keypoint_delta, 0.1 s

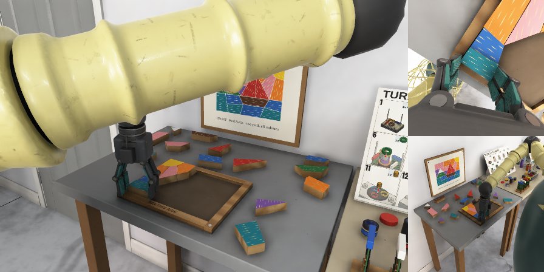R -174 417 678, -1 100 0, 98 1 -18, 68. Base. Camera 455, 0 38 93, 100 1 0

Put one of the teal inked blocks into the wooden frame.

R500501501487500502514500497 B500500500
